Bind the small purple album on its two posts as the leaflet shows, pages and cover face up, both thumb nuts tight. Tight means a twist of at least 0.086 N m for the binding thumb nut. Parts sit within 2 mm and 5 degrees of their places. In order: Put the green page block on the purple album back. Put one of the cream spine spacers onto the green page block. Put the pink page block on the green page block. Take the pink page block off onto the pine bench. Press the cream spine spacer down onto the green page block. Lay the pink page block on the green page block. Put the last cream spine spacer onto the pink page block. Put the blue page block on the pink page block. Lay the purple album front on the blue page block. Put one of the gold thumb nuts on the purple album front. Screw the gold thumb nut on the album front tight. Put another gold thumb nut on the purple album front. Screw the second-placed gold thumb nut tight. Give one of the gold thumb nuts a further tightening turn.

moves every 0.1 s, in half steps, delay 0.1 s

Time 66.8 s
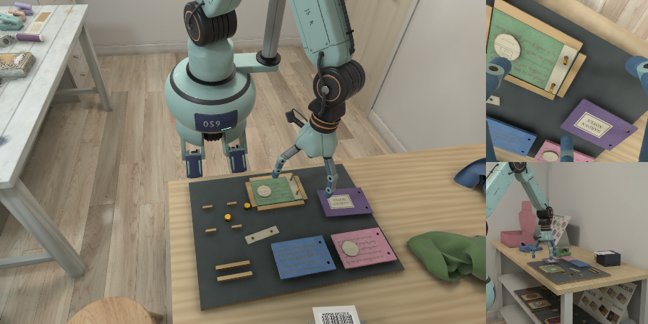C546 R544633372493600498599507511134t500426646i566538646m434538646e508508420

R545504445499548498500i498499501
R537504454499550498500
R533504457499552496500
R530502460499554496500
R528502461497556497500
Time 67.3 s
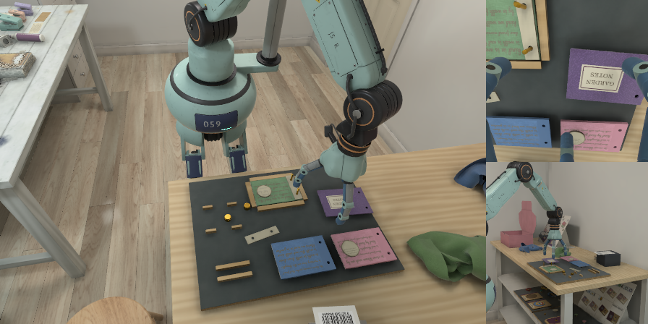C546 R556634357495600502591505460130t500426646i563536647m437536647e515520410

R529502463497558497500
R531504462497556497500
R530504460498556499500
R532504460498554499500
R535504455497552497500
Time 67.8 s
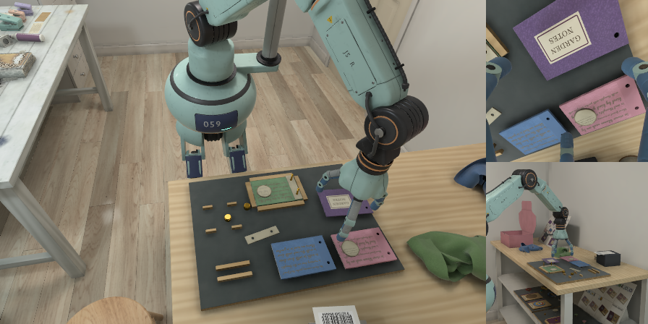C546 R565635346498600502557502418130t500426646i563536647m437536647e519530405

R538504452497548497500
R541504447498542499500
R543504446498536499500
R535504456498524499500
R525502470498514499500
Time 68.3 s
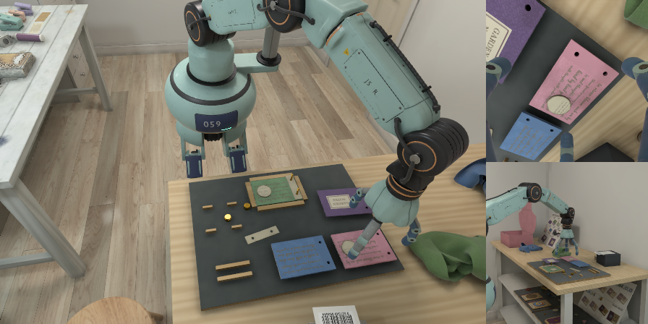C546 R575635332500600501524501403130t500426646i563536647m437536647e526547398

R512502484
R503500495500502500500
hold
hold
R494510493
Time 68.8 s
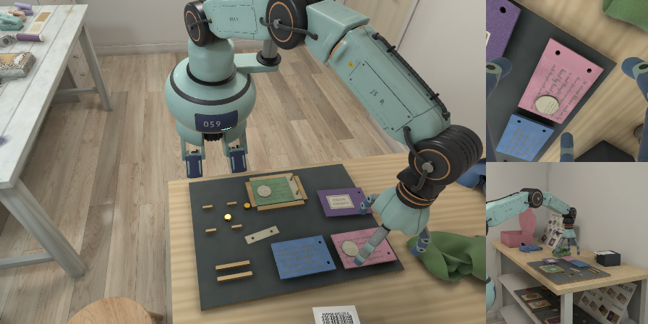C546 R577635330500600500521500402130t500426646i563536647m437536647e527550397

R485522485
R483532484
R486534487
R492532494
R497524497
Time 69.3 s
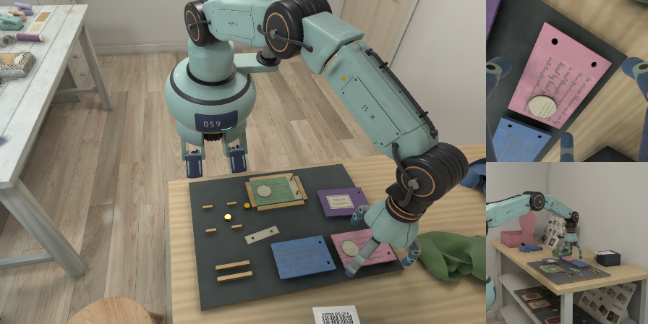C546 R574643327500600501521501402130t500426646i563536647m437536647e526554395

R499512498
hold
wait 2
Rt500511500i490494500m510495500
hold
Rt500510500i490495500m509495500
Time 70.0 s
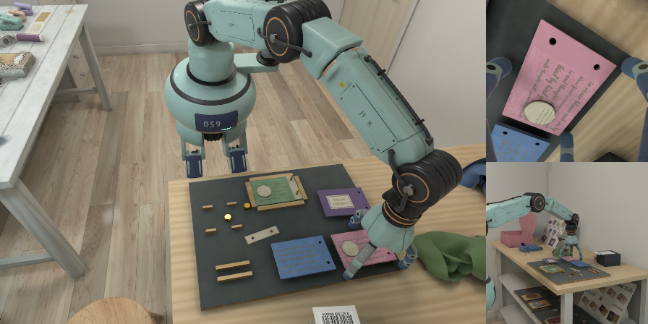C546 R573645327500600500521500402125t500429647i561535647m439535647e526556394

Rt500506500i490495500m509494500
Rt500499501i499500500m500499500
Rt500497501i497497500m503498500
Rt500501501i496496500m505496500
Rt500505500i490493500m510494500
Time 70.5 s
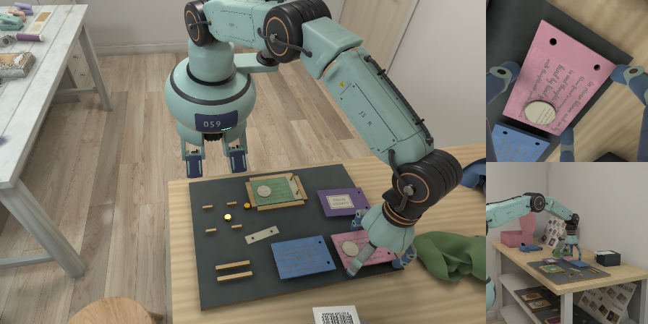C546 R573645327500600500521500402106t500435647i551530647m448530647e526556394

Rt500508500i490494500m510494500
Rt500510500i491494500
Rt500511500
Rt500509500i495493499m503495499
Rt500509500i495492499
R500492500
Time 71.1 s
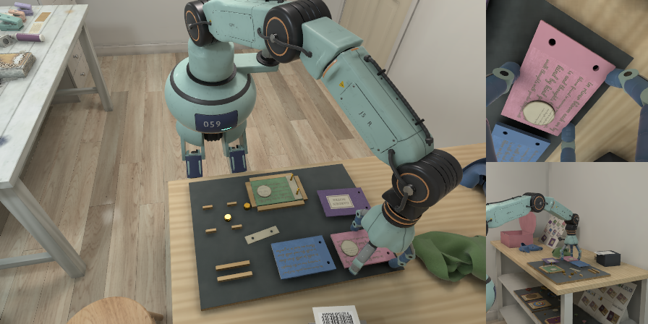C546 R573645327500600500521500402096t500437647i544528647m456528647e526556394

R500476500i497492500m503494500
R497458503
R492446509
R474452524
R447472547m501494500
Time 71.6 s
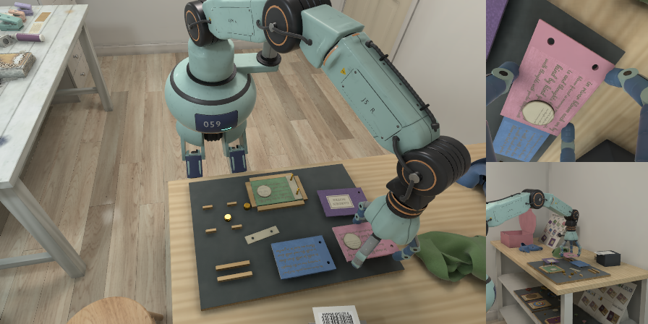C546 R572636328500600500521500402097t500436646i545527647m456527647e523545397

R425486565
R421494571500498500500
R419498571
R419500571
R419500571502498501500
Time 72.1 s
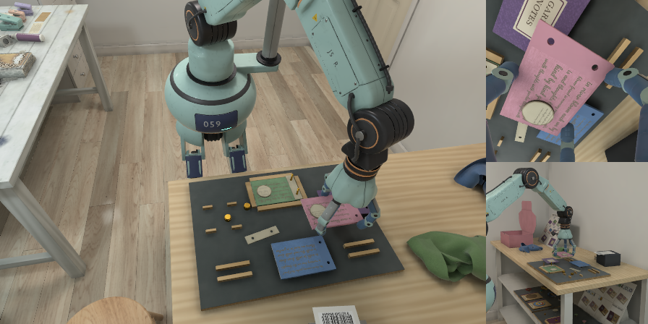C546 R551633346501600499522499402097t500435646i545527647m455527647e510520408

R421500571
R422502568
R429504564
R445512549
R470524527
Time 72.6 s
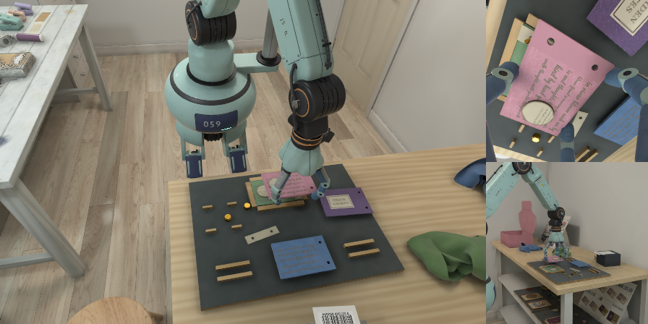C546 R530634364500600499523499403097t500435646i545527647m455527647e500508417

R492524507
R498514501
R500502500
hold
hold
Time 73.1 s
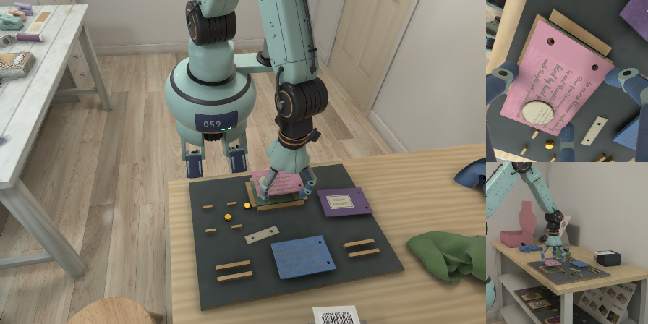C546 R528638366500600500522500403097t500435646i545527647m455527647e501509416

R499502498
R499506498
R498508499
R499508498
R500508500
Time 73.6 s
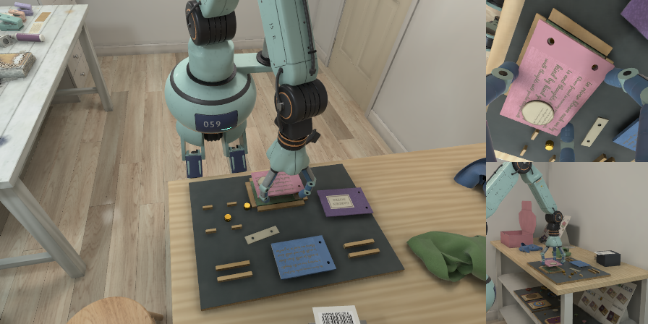C546 R528639366500600500522500403097t500435646i545527647m455527647e501510415

R500510500
R500510500
R500510500
R500510500
R500510500
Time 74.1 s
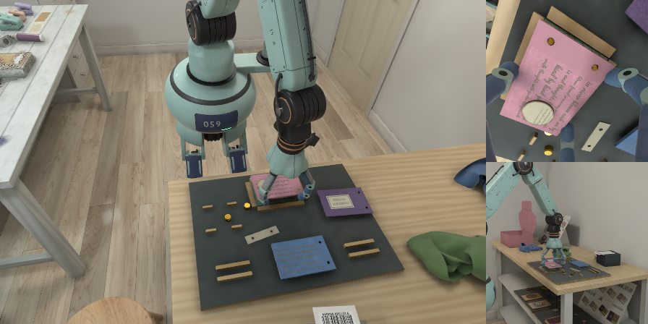C546 R528641366500600500522500403097t500435646i545527647m455527647e501511413

R500508500
R500508500
R500510500
R500510500
R500500500
